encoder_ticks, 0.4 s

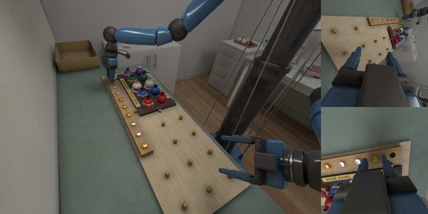R joints 41 34 55 4 -80 -28, 535 -585 71, 17 -4 -99, -24 -97 0, 42. L joints 10 14 87 55 -97 -36, 546 110 167, 12 -80 -58, -64 -51 57, 75. Torso joints 808. Base. Camera 836 130 511, -53 -53 -66, -74 67 7
2512,2436,2677,2099,1133,1735,42,2157,2210,3040,2676,941,1633,75,808,0,0,2048

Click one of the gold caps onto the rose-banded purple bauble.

2512,2435,2667,2099,1144,1734,42,2157,2210,3040,2676,941,1634,75,808,0,0,2048
